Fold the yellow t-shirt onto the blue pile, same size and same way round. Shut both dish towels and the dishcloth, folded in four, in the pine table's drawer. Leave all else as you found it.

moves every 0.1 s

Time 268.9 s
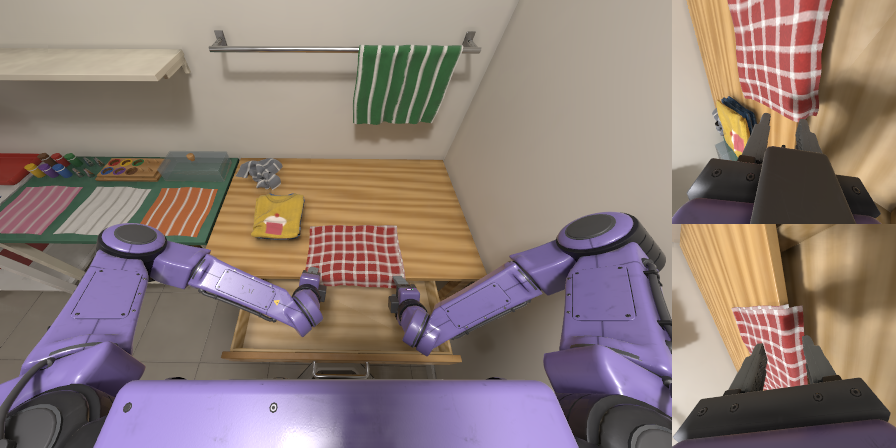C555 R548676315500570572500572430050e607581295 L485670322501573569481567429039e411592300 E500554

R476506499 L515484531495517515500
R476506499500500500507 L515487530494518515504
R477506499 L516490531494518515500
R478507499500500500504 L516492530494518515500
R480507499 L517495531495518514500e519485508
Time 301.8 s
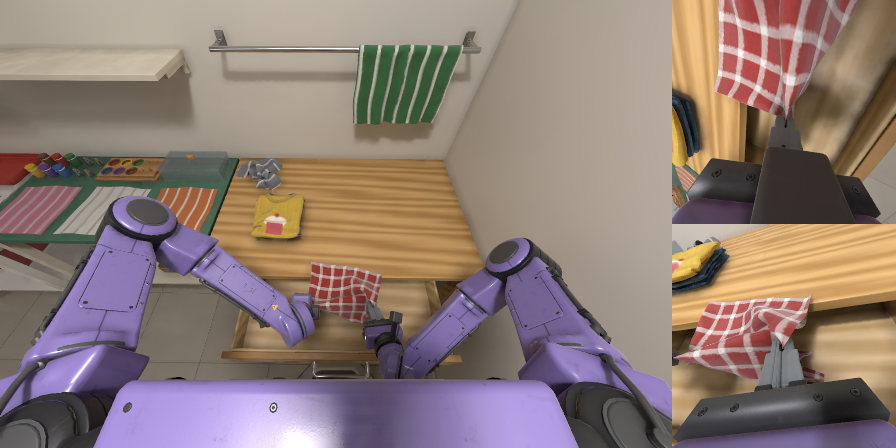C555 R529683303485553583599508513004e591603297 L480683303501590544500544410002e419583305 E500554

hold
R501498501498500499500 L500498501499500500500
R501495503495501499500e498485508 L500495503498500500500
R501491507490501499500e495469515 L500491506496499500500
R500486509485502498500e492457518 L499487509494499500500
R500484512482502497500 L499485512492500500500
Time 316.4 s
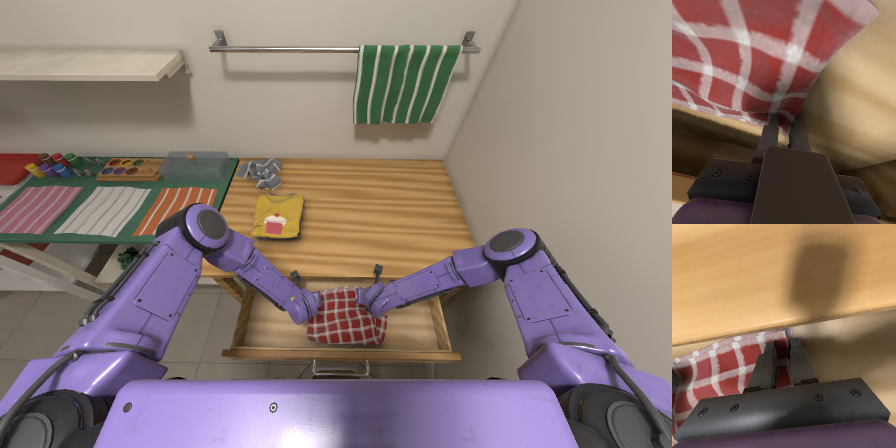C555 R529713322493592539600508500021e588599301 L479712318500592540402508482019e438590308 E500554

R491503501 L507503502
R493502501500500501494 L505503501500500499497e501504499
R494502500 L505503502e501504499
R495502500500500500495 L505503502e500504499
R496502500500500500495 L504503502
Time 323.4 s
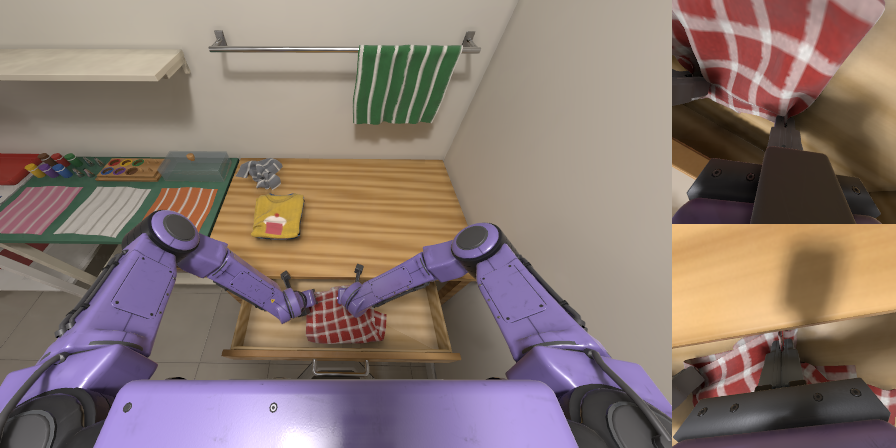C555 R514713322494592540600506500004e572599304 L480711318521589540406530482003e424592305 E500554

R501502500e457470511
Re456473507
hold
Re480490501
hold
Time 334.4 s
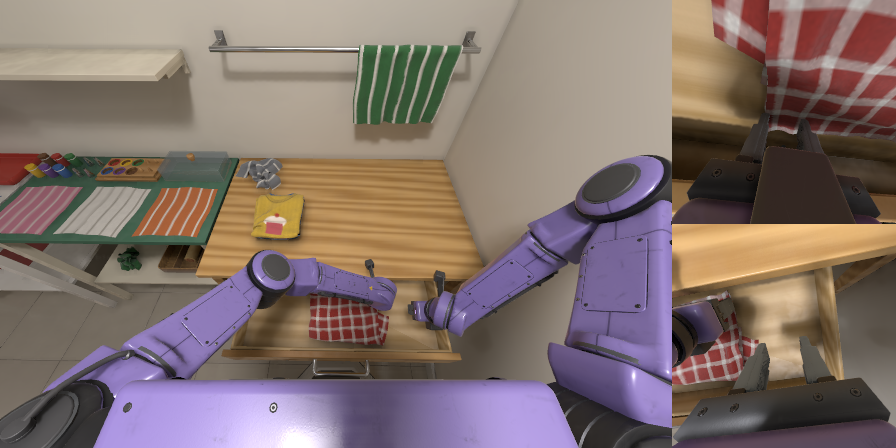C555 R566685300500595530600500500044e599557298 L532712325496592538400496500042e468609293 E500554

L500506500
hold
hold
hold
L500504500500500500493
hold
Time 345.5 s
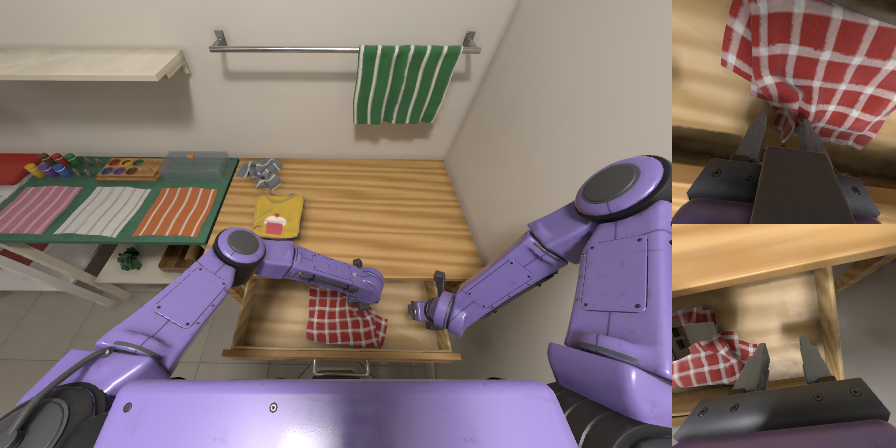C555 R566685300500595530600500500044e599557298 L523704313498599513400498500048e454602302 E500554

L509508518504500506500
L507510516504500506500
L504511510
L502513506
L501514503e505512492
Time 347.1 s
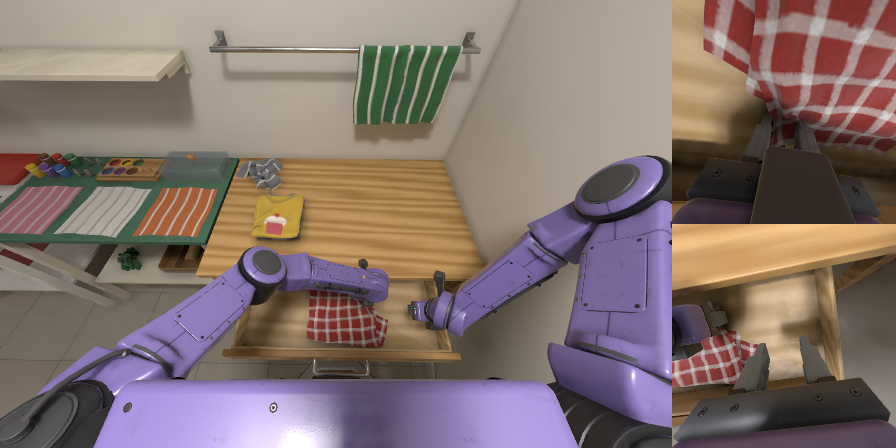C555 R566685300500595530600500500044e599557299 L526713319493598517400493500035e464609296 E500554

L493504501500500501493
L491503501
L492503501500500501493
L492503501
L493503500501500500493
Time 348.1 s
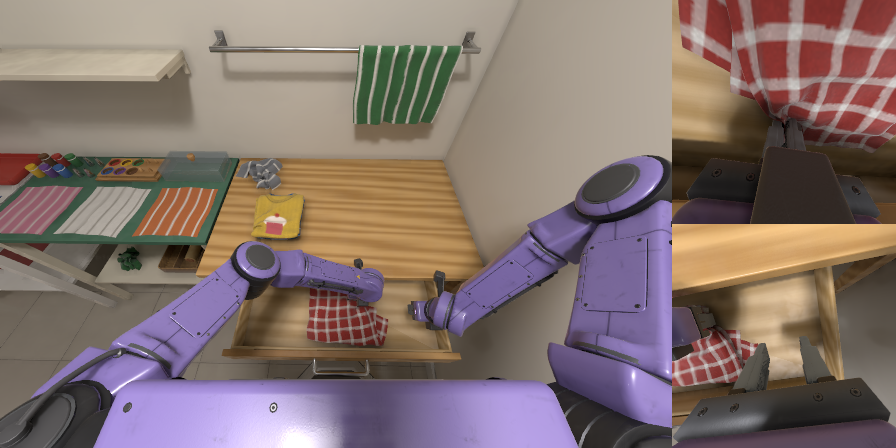C555 R566685300500595530600500500044e599557298 L522713319492598517400492500008e461607298 E500554

L494504500
hold
hold
hold
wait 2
L497503500
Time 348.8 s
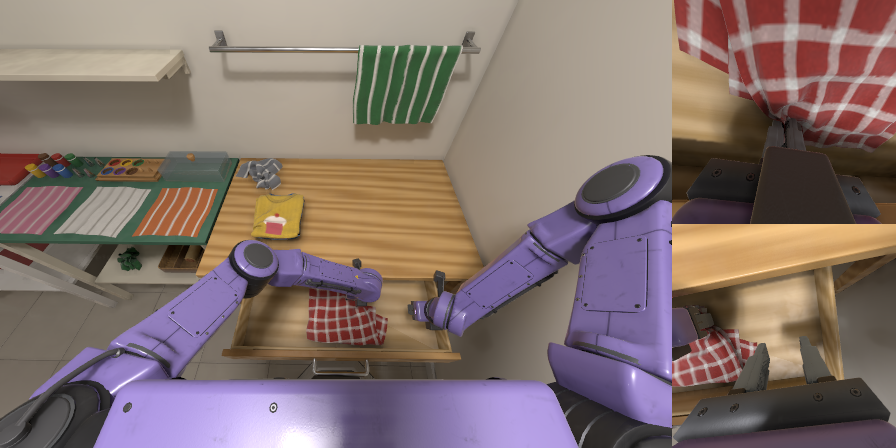C555 R566685300500595530600500500044e598557298 L521713319492598517400492500008e460607298 E500554

L497501499500500499500
L497498498500500497500e489500503
L496495496500500495500
L496491494500500493500
L496488493499498491495
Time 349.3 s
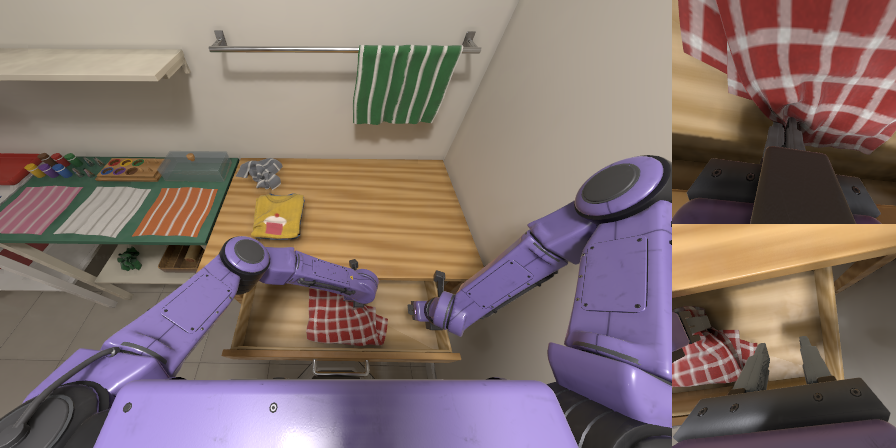C555 R566685300500595530600500500044e599557298 L519711317498598517400498500007e455606299 E500554

L495487493499496489500
L494487493499495488500
L492488492499494487500
L490488492499493486500
L488488492498493486500e460497502
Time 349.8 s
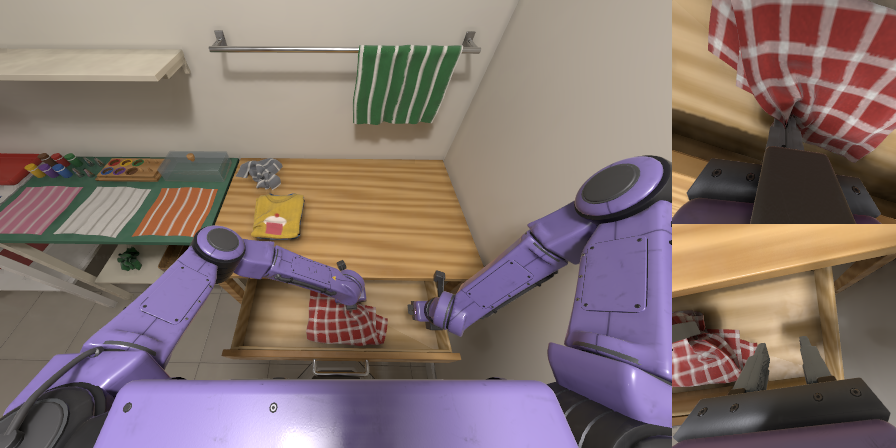C555 R566685300499595530600500500044e599557298 L517706314514598517401515492005e443602303 E500554

L487488492498493486500
L486489491498493487500
L488491492499494488500
L490492494499495491500
hold
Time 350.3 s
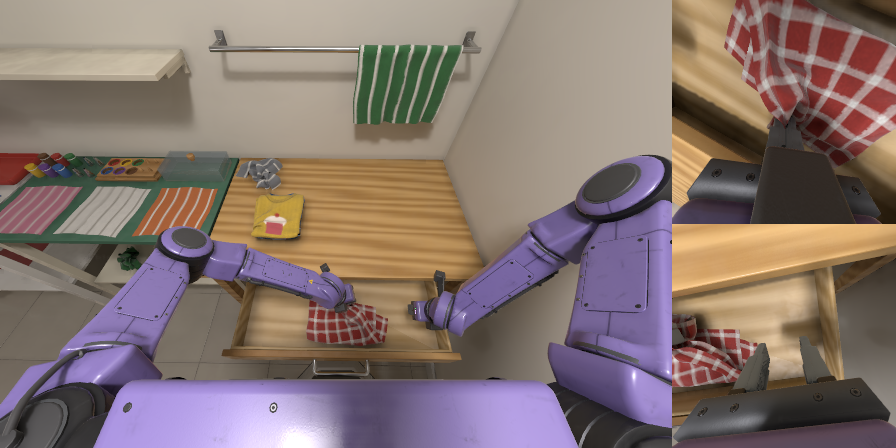C555 R566685300500595530600500500044e599556298 L512702311528594517406531483005e429601302 E500554

hold
L499500500500500499500
hold
hold
hold
R491504498499500500493
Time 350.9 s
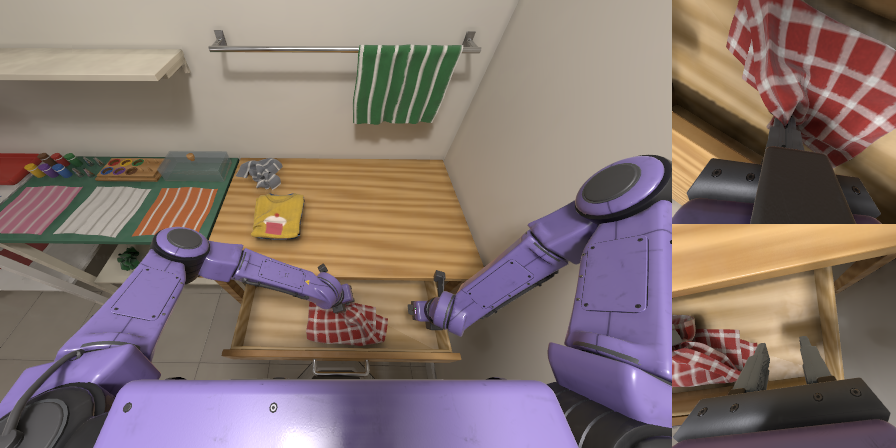C555 R566685300500595530600500500044e599557298 L511701311530594517407532483005e426601302 E500554

R481509495497500501484
R469516493496500503500
R462521492495500504490
R461524491494499505500
R463526491494499505492
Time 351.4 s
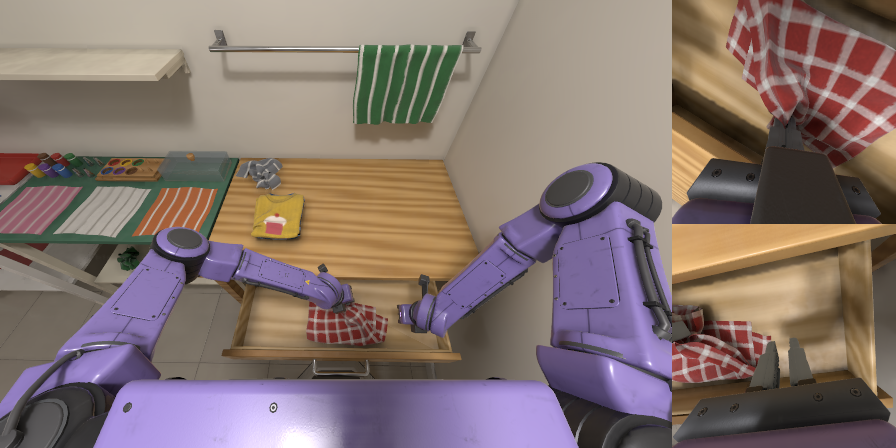C555 R555692298496597525600504500018e592564303 L511701311529594517407532483005e426601302 E500554

R468527493494499505500
R473529494495500504500
R478530496495500503497
R482531496496500502491
R487529498497499502500
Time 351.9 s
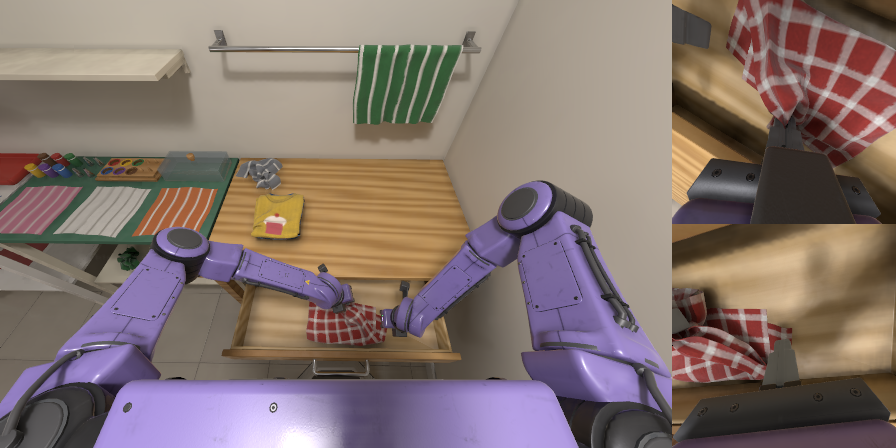C555 R544703295491598517600509500000e584576306 L511701311529594517407532483005e426601302 E500554

R492526498497499502500
R497522499
R499518499
R500514500500500500500
R499509500
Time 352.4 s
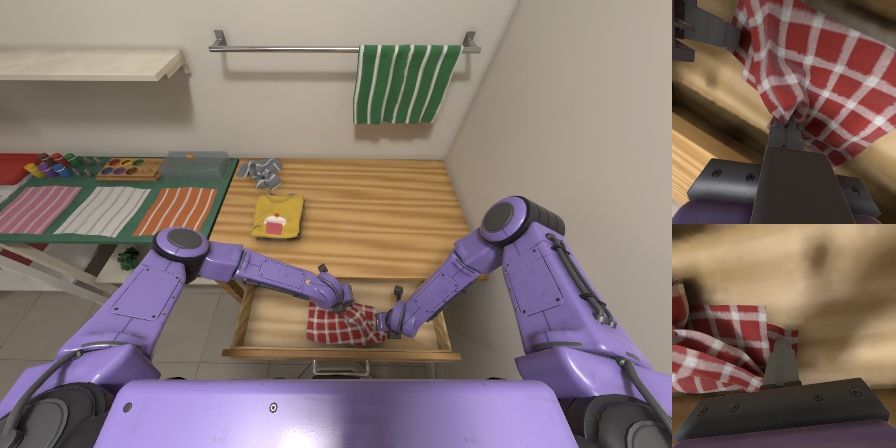C555 R542713295490598515599510501000e581584306 L511701311530594517407532483005e426601302 E500554

hold
R500502500
hold
hold
R500502503
R499502507
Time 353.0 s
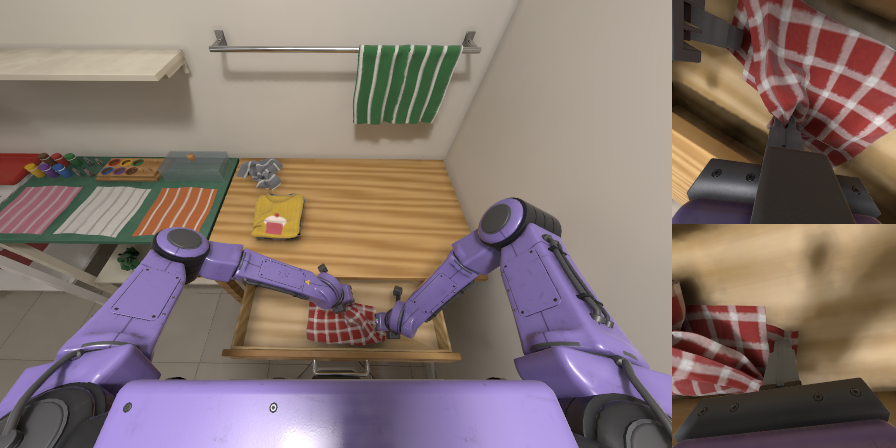C555 R542713295490598515600510501000e581585306 L511702311530594517407532483005e426601302 E500554

R499502512
R498502516
R499502519
R498502520
R499502521
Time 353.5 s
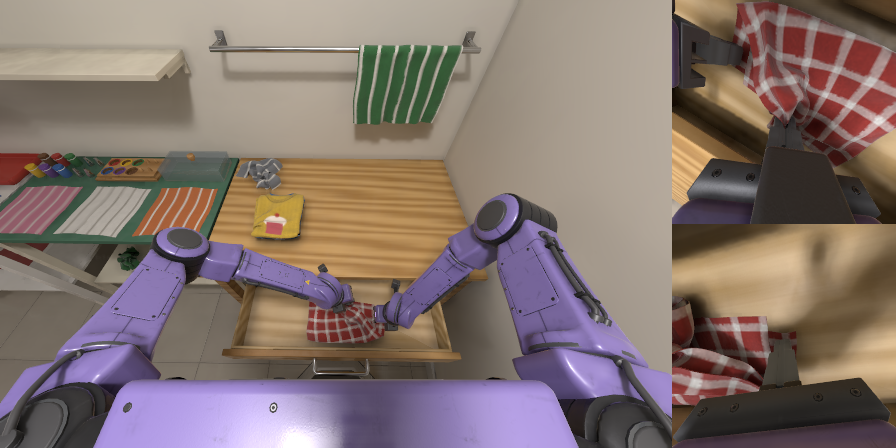C555 R541713301490598514599510501000e578583307 L511701311530594517407532483005e427601302 E500554

R499502520
R499502520
R499502520
R499502520
R499502519
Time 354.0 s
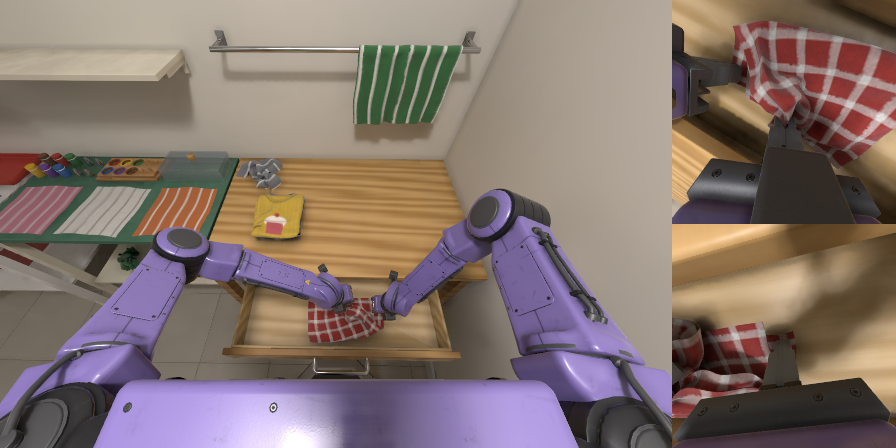C555 R541713309490598514599510501000e575581308 L511701311530594517407532483005e427601302 E500554

R499502517
R499502513
R499502509
hold
hold
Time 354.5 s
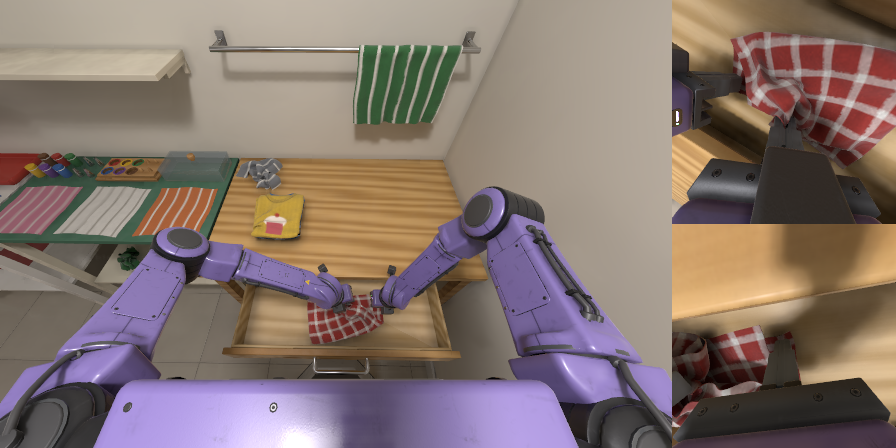C555 R540713313490598514599510501000e572580309 L511701311530594517407532483005e427601302 E500554

hold
hold
R501502501
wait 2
R502497501 L500499500
R503492500 L500498499
R506484499 L500496498
R509477497501500500510 L500494496
R514472495502500499508 L501490493500501502500
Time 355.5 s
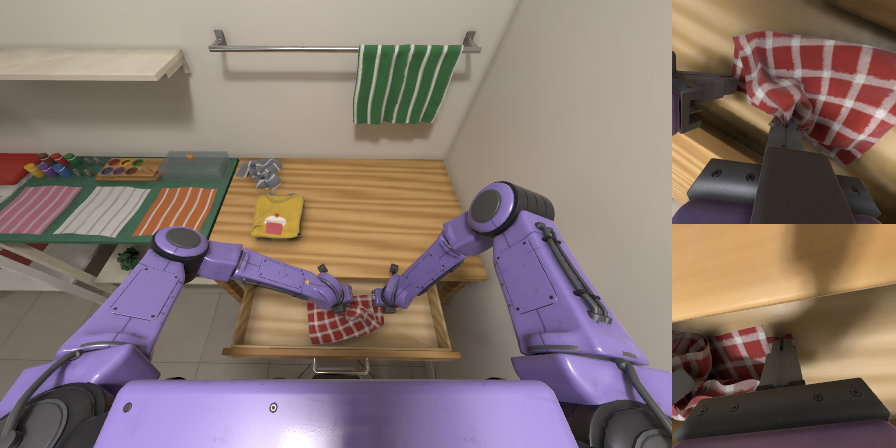C555 R541709312490598515599510501010e574576308 L511700310530594517407532483005e426601302 E500554

R519470493504501497500 L503487492500501504500
R525469490505501496507 L506483490500502506500
R529468487505501496512 L509480489499502506500
R532469485505500496500 L511479486499503506500e515489506
R533471483506501496512 L513480485499503507500e519490506
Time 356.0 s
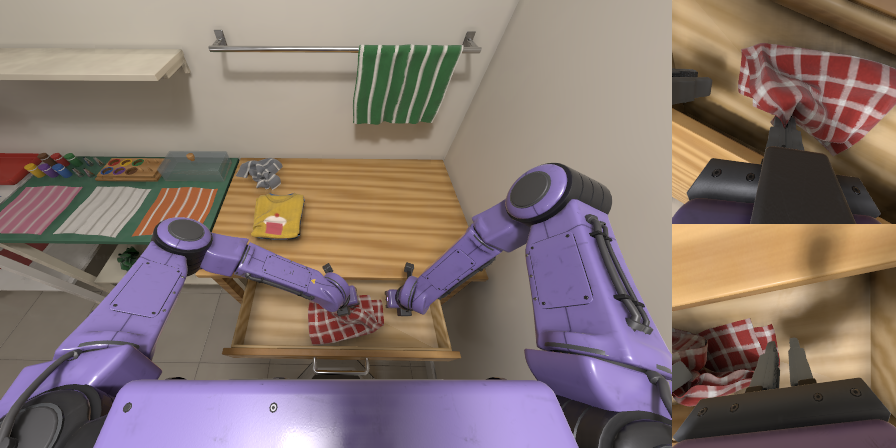C555 R551697308494598521600506500018e584565306 L514694307524596515405526485005e430596304 E500554

R533473482506501496500 L516483480499503509500e526491506
R532475481505501497512 L518486477498503511500e535493505
R530478483505500497500 L519490476497504513500
R527482485504500497500 L519494479496504514500
R522487491 L518502486497504513500
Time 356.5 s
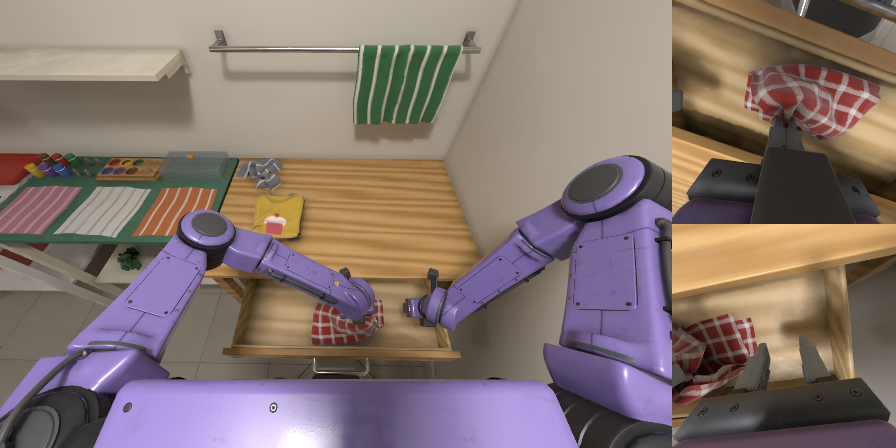C555 R564687301499596528600501500042e597558299 L520689298510599512401511489005e443593306 E500554

R516490495 L515510494498505512500
R510494499 L510516500499504509500
R506497500 L506516503500504507500
R503499500 L503512503
hold
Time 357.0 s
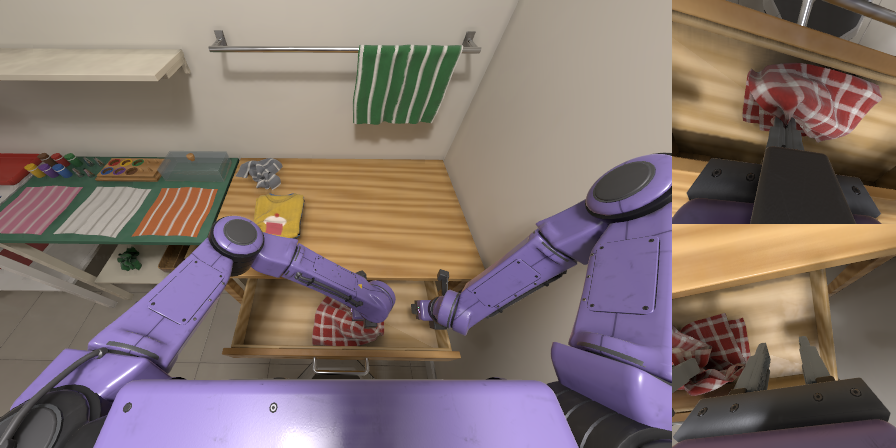C555 R568684300500596529600500500042e600555297 L525693297497599510400498495005e455596304 E500554

hold
hold
hold
hold
R500500500500500500503 L499500500
R498501501 L495500501500499497500e488502502
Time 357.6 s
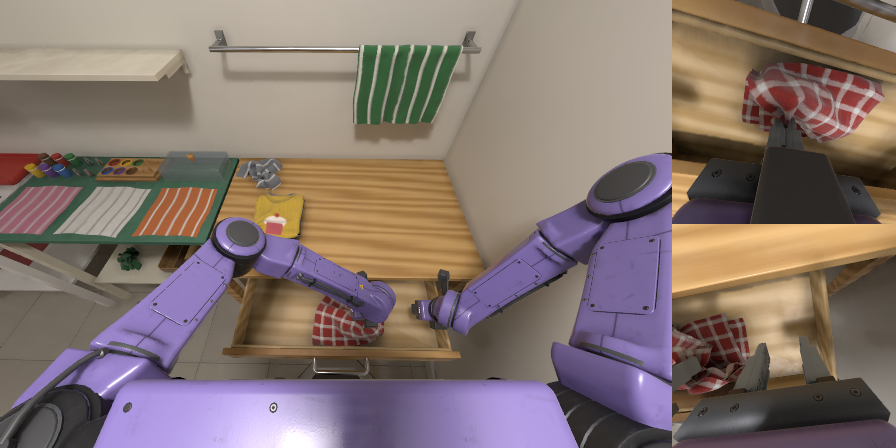C555 R569684300500596529600500500045e600555297 L525694297497599510400498495005e455596304 E500554

R495503502499500500504 L489500502500498494500e478503503
R490505503499500501500 L481500504500497490500
R486508505498500501504 L476500504500496487500
R482510506498500501500 L473500505500496485500
R481512507497500501504 L474500504500496485500
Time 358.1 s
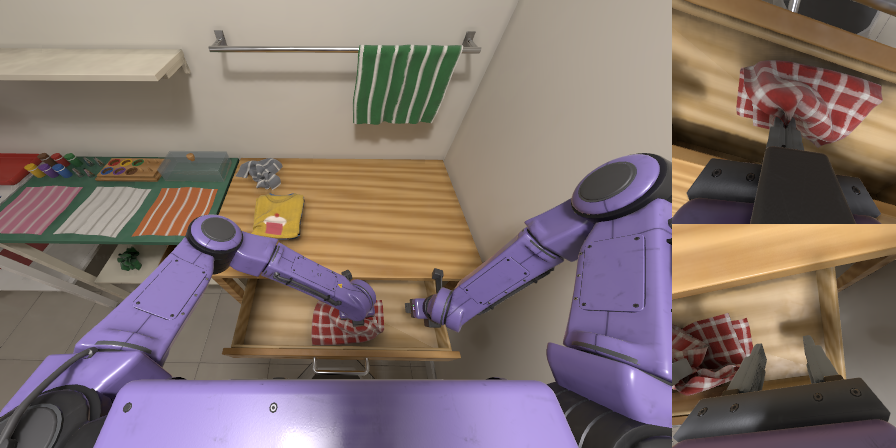C555 R565686302499596528600501500053e597557299 L518694299510599511401511491005e442596305 E500554

R479513508497500501500 L476500504500496485500
R477514509497500501504 L479500503500495486500e452505492
R472516511496499502500 L480501503500495487500
R467519512496499503503 L480501503499496488500
R463521515495500503500 L480502503499496489500
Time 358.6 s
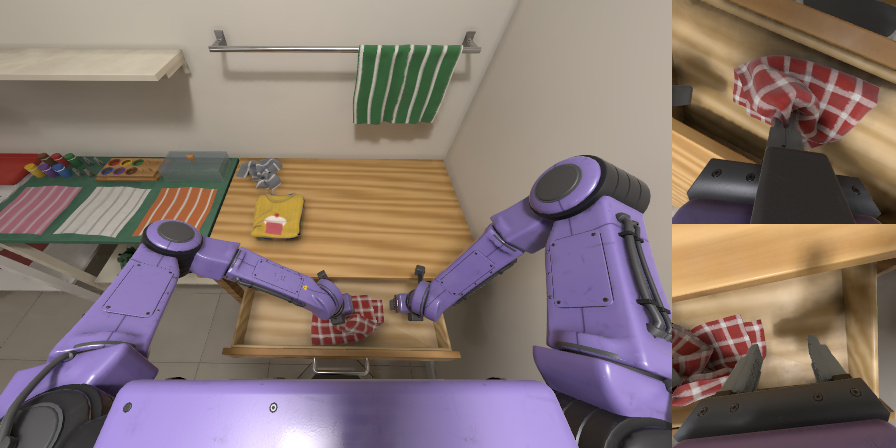C555 R555693306497597523600503500064e587562305 L509694301528595512406529485005e423597303 E500554

R460523515495500503504 L481503502498496489500
R462524514495500503500 L484503502498496489500
R466524512496500502500 L487503501498496490500
R475523509497500502500 L492502501499497492500
R484522505497500502500 L495501500499498494500
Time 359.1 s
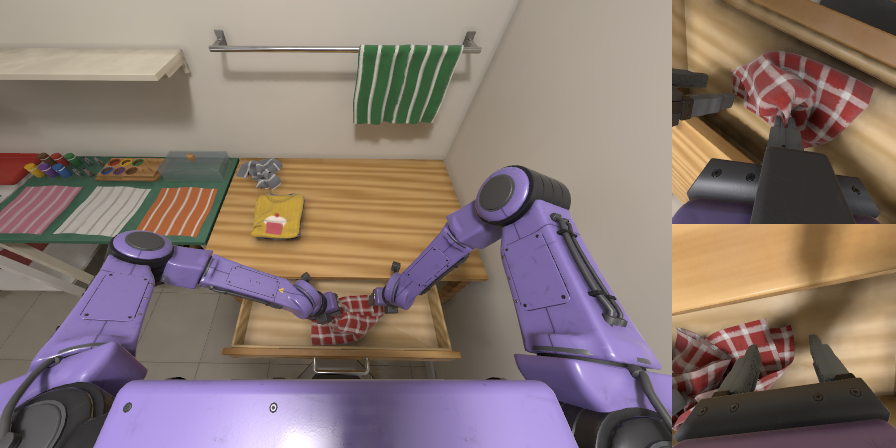C555 R541702311494598517600506500068e572569309 L503695301541591511412542479004e411598297 E500554

R492521503
R496520502 L499500500500499498500
R497520501
R498519500
R498515500
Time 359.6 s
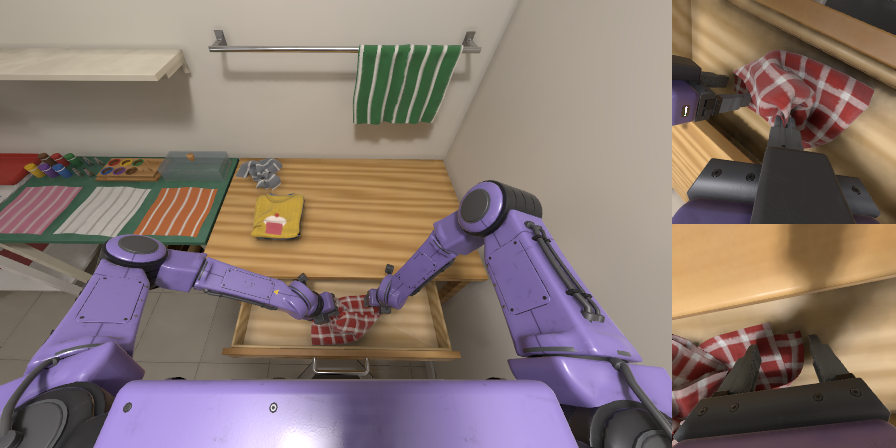C555 R538711312493599515600507500068e569577309 L502695301543589512413545478004e409599296 E500554

R499511500
hold
R500503500
hold
hold
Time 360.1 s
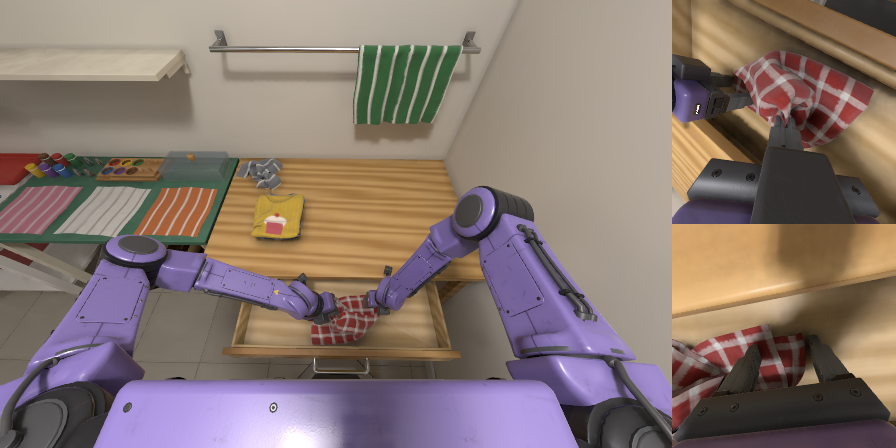C555 R538713312494599515600507500068e568579309 L502695301543589512413545478004e409599296 E500554

R500501500
R500498500500500501493
R502496500500500500500
R504495500500500500479 L500499500
R507495500500500499500
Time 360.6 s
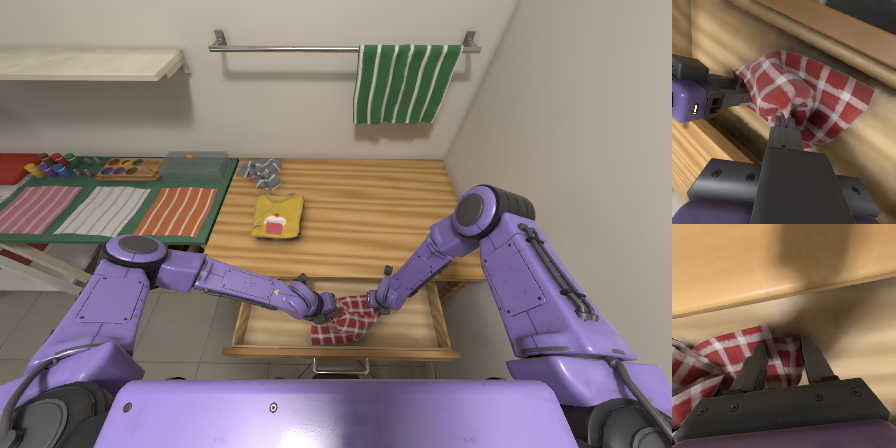C555 R538712312494599515600506500047e568578309 L502695301543589512413545478004e409599296 E500554

R509498500500500498495
R509502500
R507505500
R504507500500500499500
R501506500
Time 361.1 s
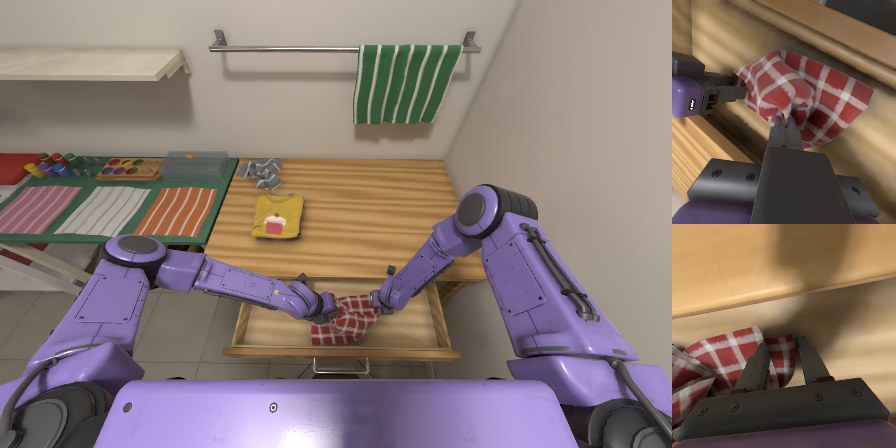C555 R541713312496599515600505500042e568579309 L502695301543589512413545478004e409599296 E500554

R500504500
hold
hold
hold
R498502500500500500494
R497502500500500500488
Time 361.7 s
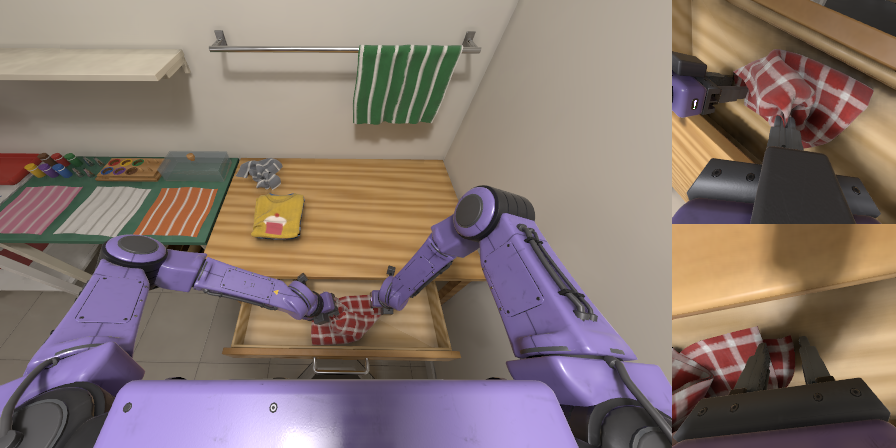C555 R542714312496599515600504500036e568579309 L502695301543589512413545478004e409599296 E500554

R495502500
R495502500500500500494
R495502500
R495502500500500500494
R495502500
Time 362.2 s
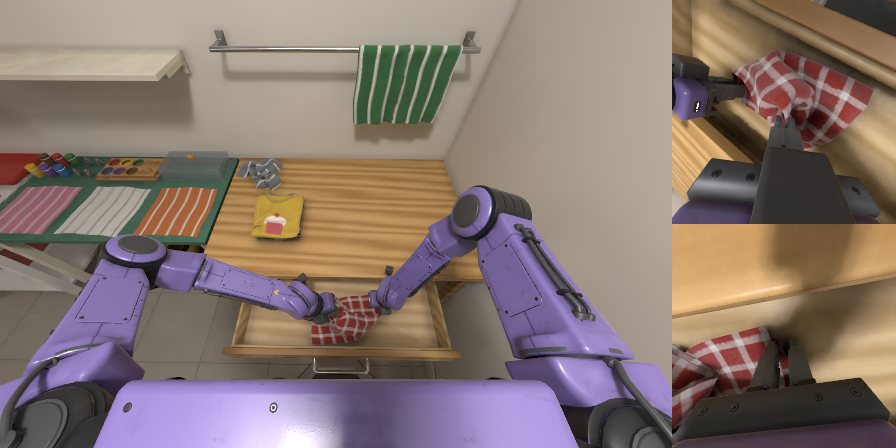C555 R540713312496599515600504500017e567579309 L502695301543589512413545478004e409599296 E500554

R495502500500500500494
R494502500
R494502500501500500496
R494502500
R495502500
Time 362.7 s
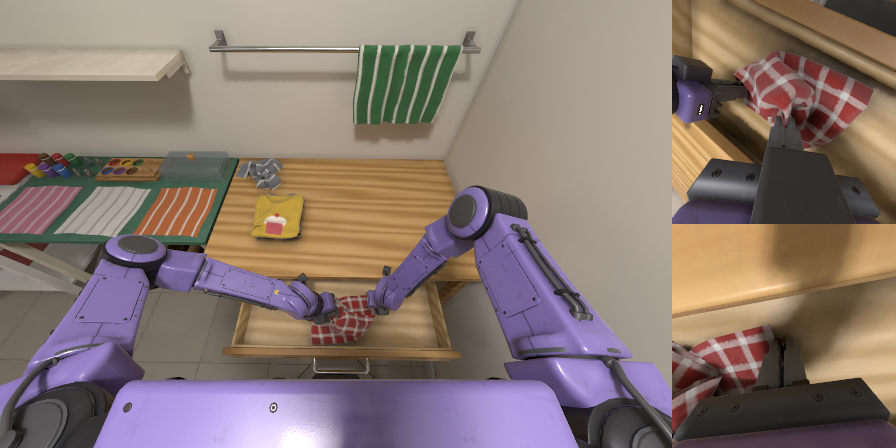C555 R538713312496599515600504500009e565579309 L502695301543589512413545478004e409599296 E500554

R496502500500500500500
R497502500
hold
hold
hold
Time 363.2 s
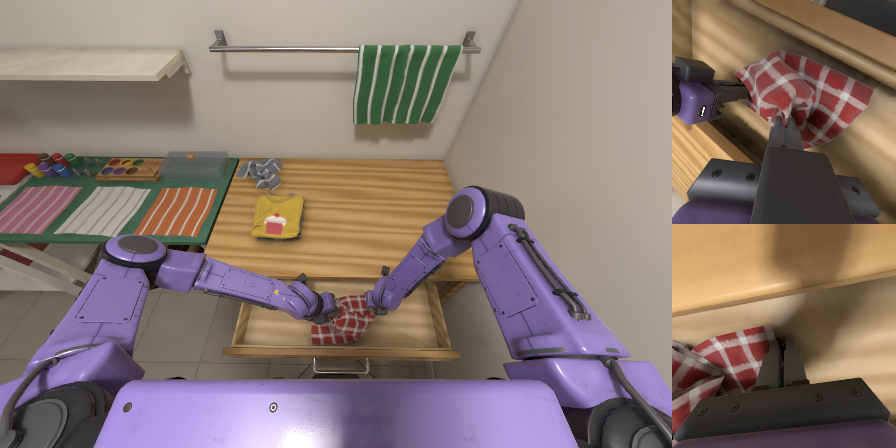C555 R537713312496599515600504500009e564579309 L502695301543589512413545478004e409599296 E500554

hold
R499500500 L500500501499499500500
R500498500 L500500501499498501500
R501494500 L500499501499497502500
R503489500500501500500 L500498500498495502500
R505482499500506500500 L498495501496491503500
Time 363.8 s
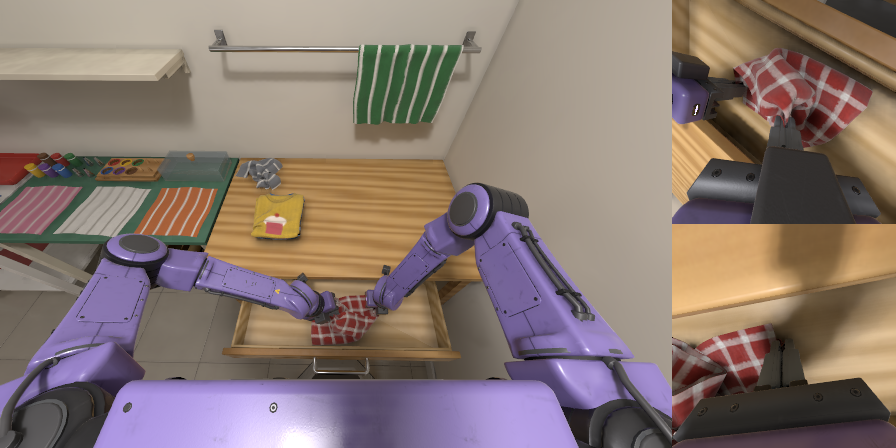C555 R537711312496599515600504499006e565577309 L502695301541590512414543474004e409599296 E500554

R508477498500512501495 L497492502495487504500
R510472499499516501500 L495488506494483505500e499496501
R512469499499519502500 L493484508493482506500e499493502
R512467500499520502500 L492482510493481506500
R511466499500520502500 L492480511494481505500
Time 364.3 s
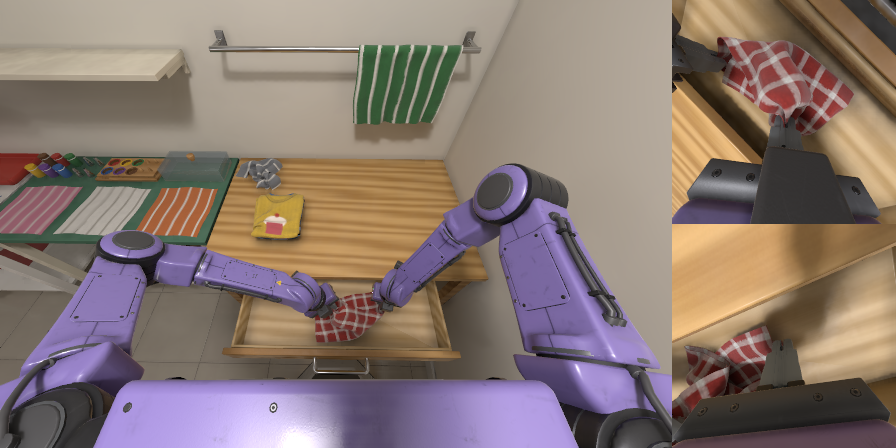C555 R541699311497599515597506476002e571568308 L499689304532594512420534451004e409597297 E500554

R510467500500520502500 L492481510495482505500
R509469501501521503500 L492481511496482504500
R509470503501522503500 L493481511497483504500
R508470504501521503500 L493480512497483504500
R508470504501521503500 L494480512497483504500e500489503
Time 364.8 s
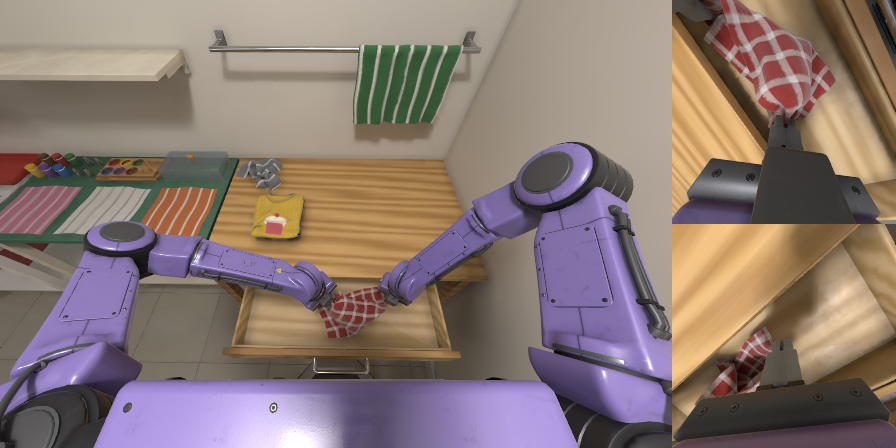C555 R545686312498599517586510449002e580557305 L496681309523596514433527431004e408591299 E500554

R507471504501521503500 L494479512497483504500e500489503
R507471505501521503500 L493479512498483504500e501489503
R506472506501521503500 L493478512498483504500e503487504
R506472507501521503500 L494477513498483504500e501485504
R505473507501521503500 L494478512497484504500
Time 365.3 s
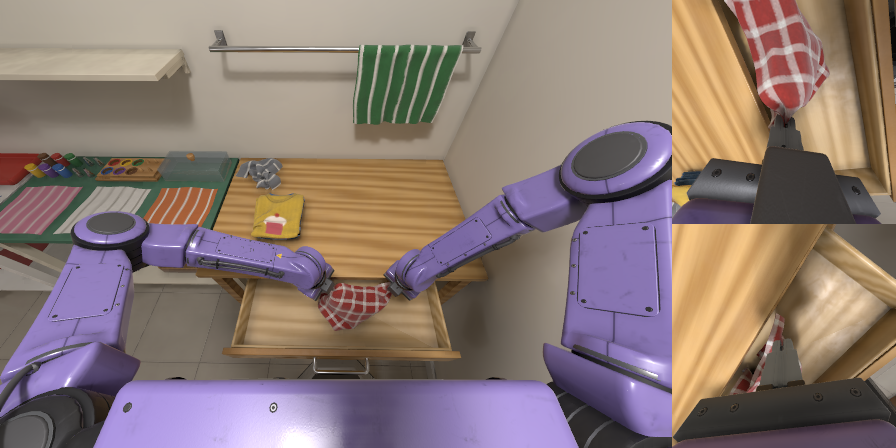C555 R548675315499598519566515427002e586547300 L494673314515598516450521416004e408586300 E500554

R504477507501518502500 L495481511498486504500
R503483505501514502500 L496485508498489503500
R501490503 L498491505
hold
R500498501500501500500
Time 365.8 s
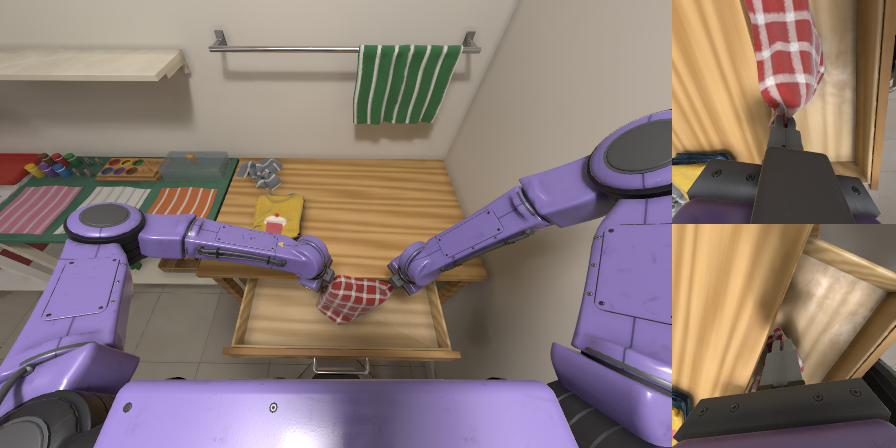C555 R549669316500598520554517418002e588542297 L493668316510598515460518410004e409582301 E500554

hold
hold
hold
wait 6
R500505499 L500508496
R500511498 L501516491499501501500
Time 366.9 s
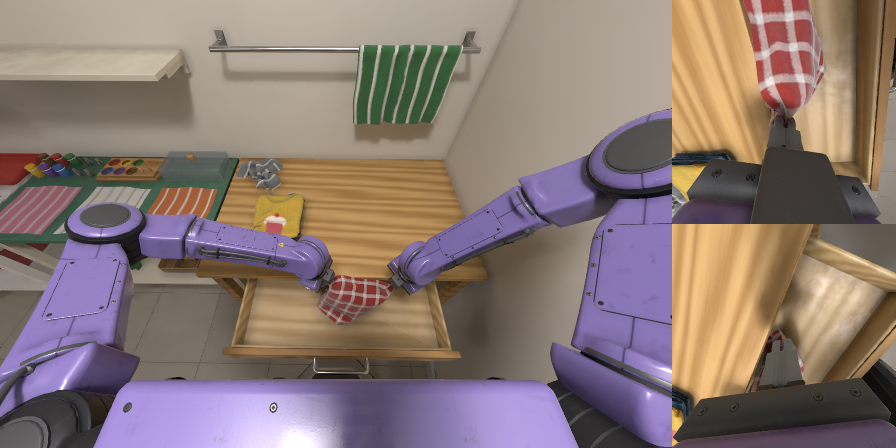C555 R549670316500598520554517418002e588542297 L493669316510598515460518410004e410582301 E500554

R499518496 L503528485499503501500e508517501
R498522496 L505535482498504502500e511522501
R498524496 L505539481498505502500e513526500
R498524496 L504539481498505502500e514524500
R498523495 L503538484498505502500e513523499
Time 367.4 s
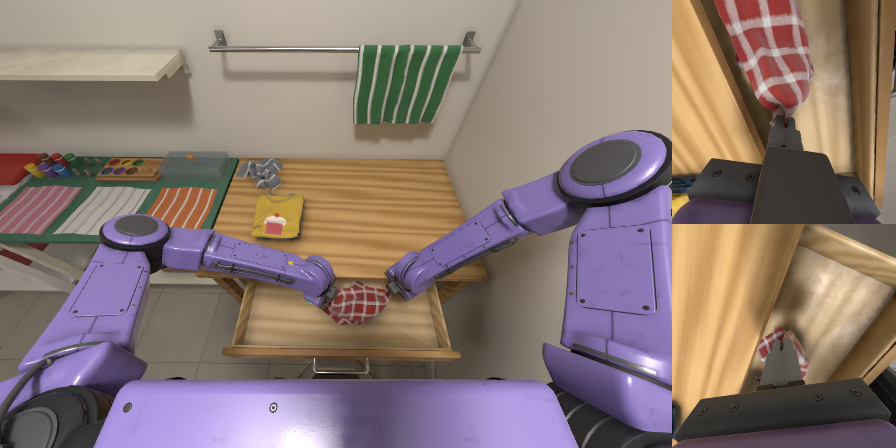C555 R548679315500598520554517418002e588550301 L494683309508599512454514412004e414590301 E500554

R497521496 L503536487498505502500e513521499
R497519496 L503535490498504502500e513521498
R496518497 L503533492498503501500
R496517497 L503532493498502501500
R496516497 L503530494498502501500
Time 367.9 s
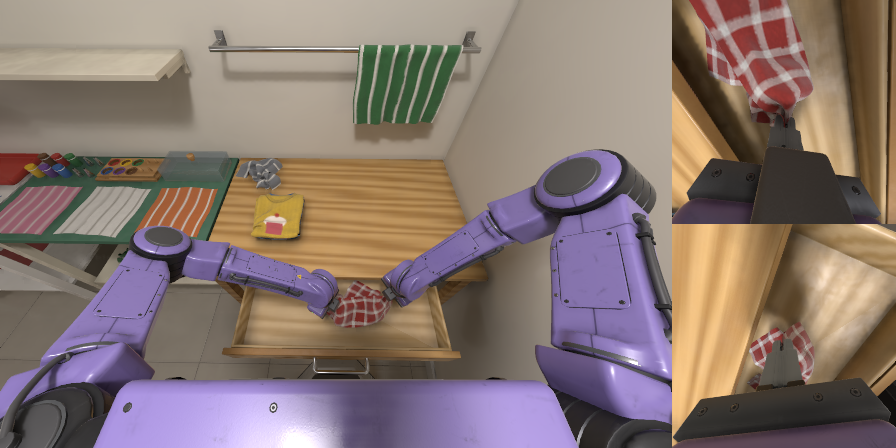C555 R547686313500598520554517418002e588559303 L495697305506599508449510414004e419599301 E500554

R496515498 L502529495498503501500
R496513498 L502526496498503501500e510516496
R496511499 L501522498498502501500
R497507499 L501516498
R498504499 L500509499499501500500
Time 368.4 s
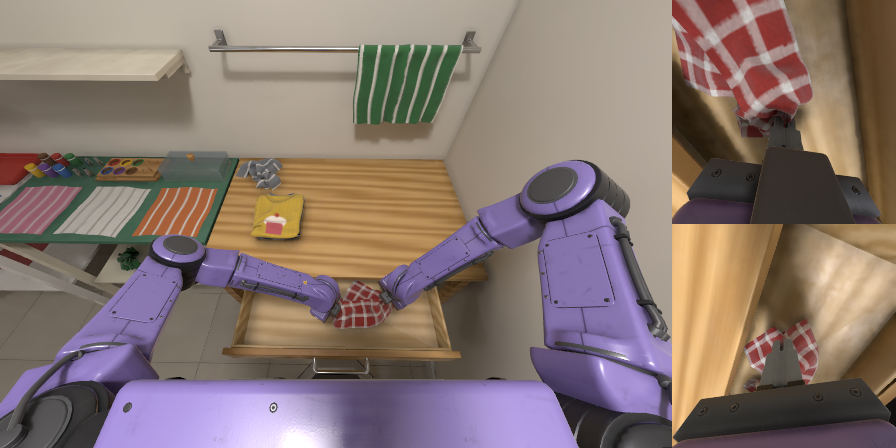C555 R545691313500598520554517418002e586564305 L496706304505600506447507416004e424604300 E500554

hold
hold
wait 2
L500502500
L500504500
L500506500
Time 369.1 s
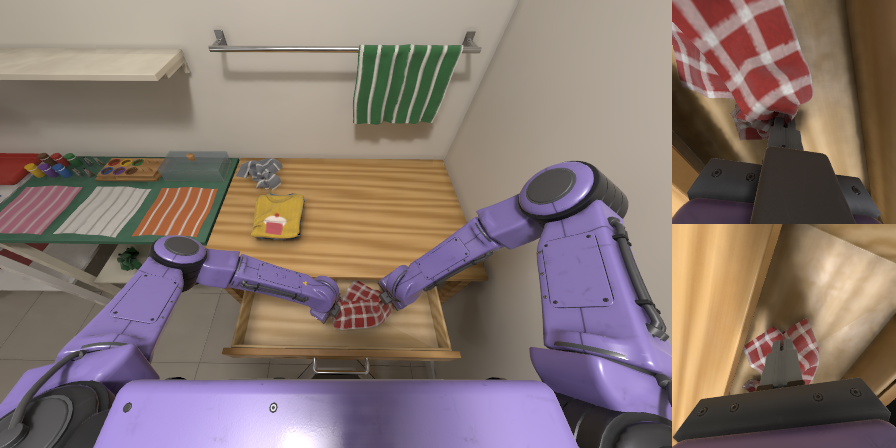C555 R545691313500598520554517418002e586564305 L496708304505600505446507416004e424605299 E500554

L500506500500500500511
hold
L500503500
hold
hold
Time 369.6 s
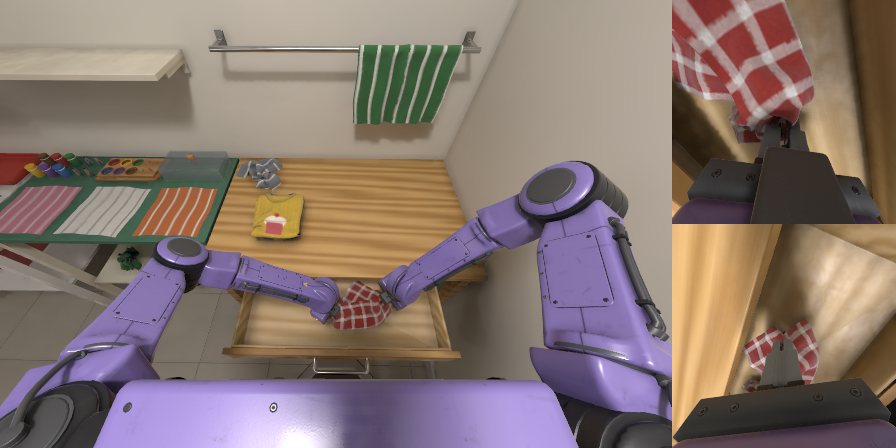C555 R545691313500598520554517418002e586564305 L496709304505600505446507416015e425606299 E500554

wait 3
L499497501
L498494502
L497491502
L497491502
L498493501
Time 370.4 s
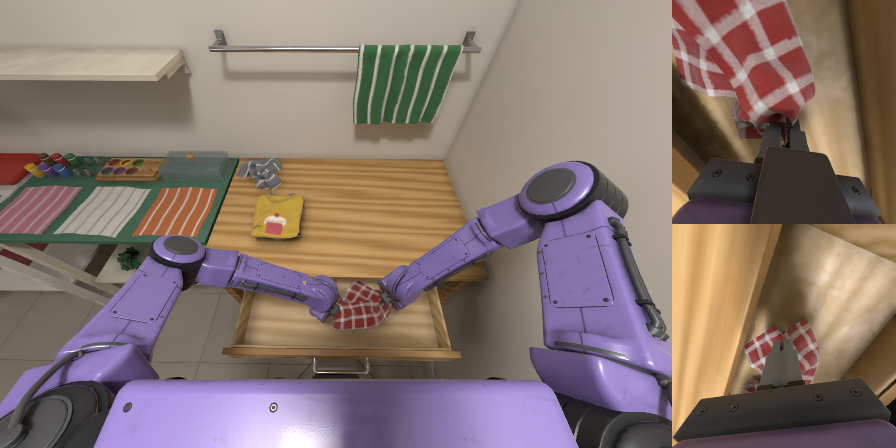C555 R545691313500598520554517418002e586564305 L495707304505600505446507416015e424604300 E500554

hold
hold
hold
hold
L500500500500500500495
hold
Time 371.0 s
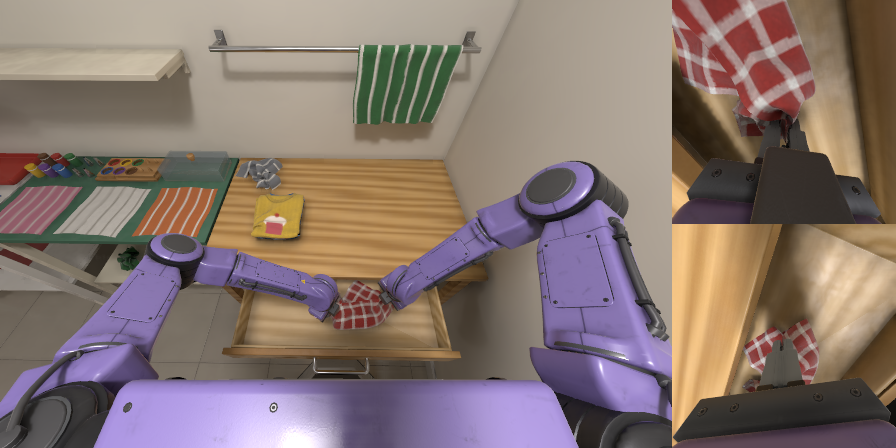C555 R545691313500598520554517418002e586564305 L495706304505600505446507416009e423604300 E500554

hold
hold
L500500500500500500497
hold
L500500500500500500504
hold
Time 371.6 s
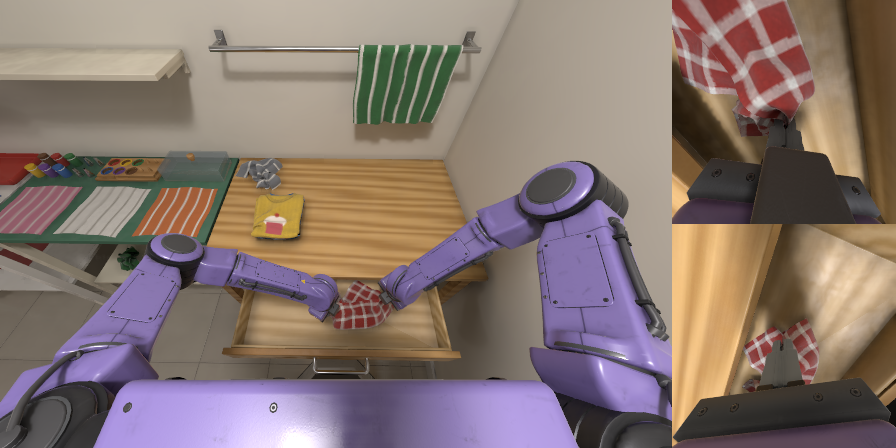C555 R545691313500598520554517418002e586564305 L495706304505600505446507416005e423604300 E500554

L500500500500500500495
hold
hold
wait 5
R500497500500502500500 L499494501500498500500
R501493500500503501500 L498488501501496500500e494496500
